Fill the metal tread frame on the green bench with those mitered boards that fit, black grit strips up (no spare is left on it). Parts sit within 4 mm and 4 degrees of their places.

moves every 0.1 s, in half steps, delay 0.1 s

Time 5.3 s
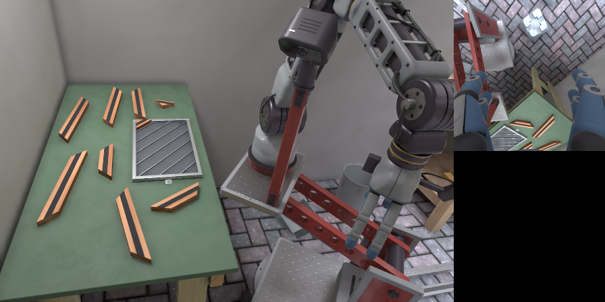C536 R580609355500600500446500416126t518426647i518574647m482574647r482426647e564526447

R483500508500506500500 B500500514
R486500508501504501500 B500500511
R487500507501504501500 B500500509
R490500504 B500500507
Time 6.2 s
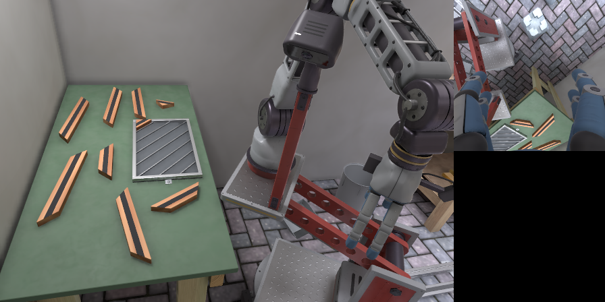C536 R580609355500600501446500416126t518426647i518574647m482574647r482426647e563525446

R506472519t500507500i500493500m500493500r500507500
R509446536500502500500t500510500i500490500m500490500r500510500
R506426547500504500500t500511500i500490500m500490500r500510500
R491414561500506500500t500509500i500490500m500490500r500510500
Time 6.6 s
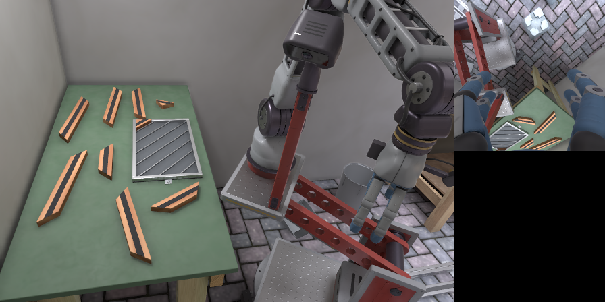C536 R581602360500600501445500416114t518435647i518565647m482565647r482435647e562524450

R471416568500506500500t500506500i500490500m500490500r500510500
R445428573500508500500t500505500i500489500m500489500r500511500
R428442570501510499500t500505500i500489500m500489500r500511500
R412462566503510500500t500507500i500489500m500489500r500511500
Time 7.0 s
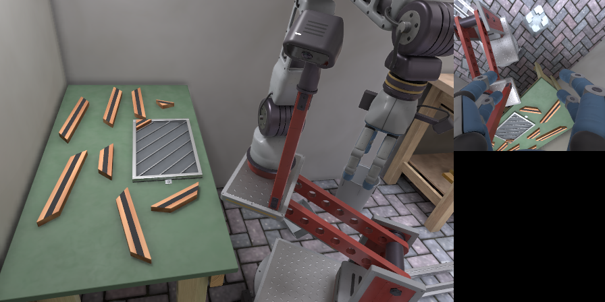C536 R576588372500600500442500418095t518443647i518554647m482554647r482446647e559521465

R403476563501510501500t500507500i500489500m500489500r500511500
R398490560501510501500t500508500i500496500m500496500r500504500
R395500557501510501500t500508500i500496500m500496500r500504500
R394510553501510501500t500509500i500496500m500496500r500504500
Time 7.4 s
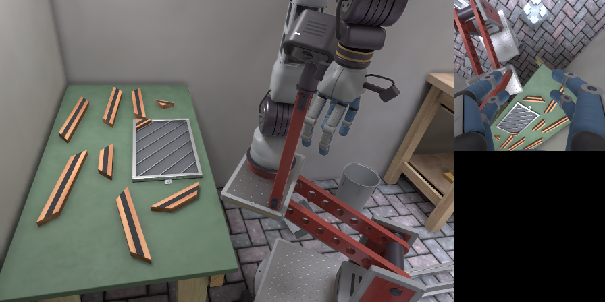C536 R557582384500600500436500423075t518451647i518542647m482542647r482458647e557520479

R394516553500510503500t500499499
R395526552501510501500t500509499i500481497m500481497r500519497
R398532552501510501500t500502500i500499500m500499500r500501500
R398538549501512501500t500506500i500496499m500496499r500504499
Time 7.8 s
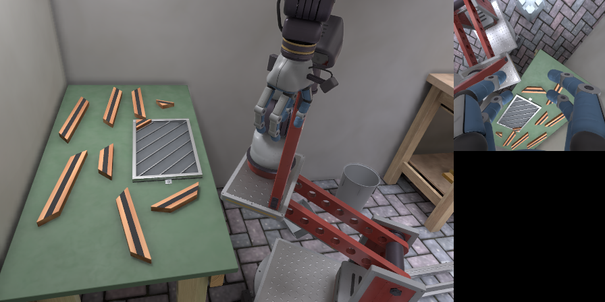C536 R533586396501600501431501428056t518460646i518532646m482532646r482468646e559520487

R401540552500512503500t500499500i500508501m500508501r500492501
R402546553500512503500
R405550556500512503500t500499500
R406556555501514501500
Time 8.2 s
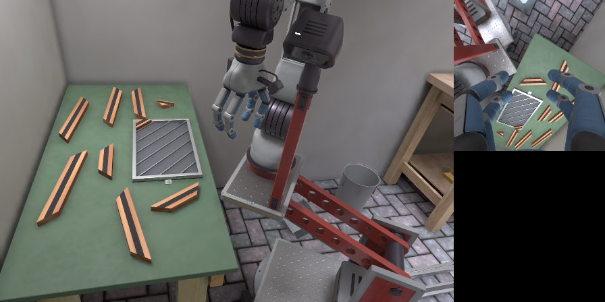C536 R513594407501600501425501434060t518461646i518537647m482537647r482463647e562521487

R410558557501514501500
R413562557501514501500i500501500m500501500
R415566558499514501500
R417570558499514501500
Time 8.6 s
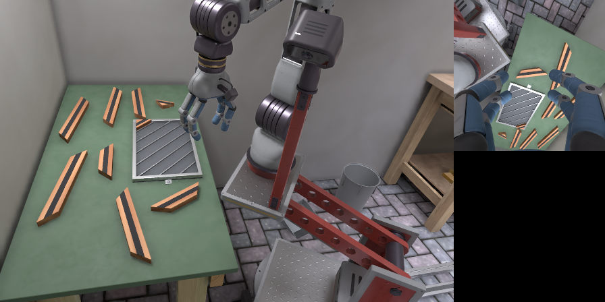C536 R496605418501600501419501442061t518461646i518538647m482538647r482462647e562520483

R422570560500514503500
R423570558501514501500
R422572560501512501500
R422572560501512501500
